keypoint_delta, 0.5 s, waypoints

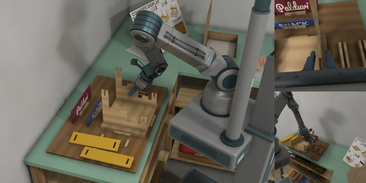R -20 1074 1412, -53 83 16, 29 0 96, 26. Base. Camera 1170, 0 61 80, 100 -1 0

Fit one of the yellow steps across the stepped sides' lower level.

R511477496498500491502500506 B500500500
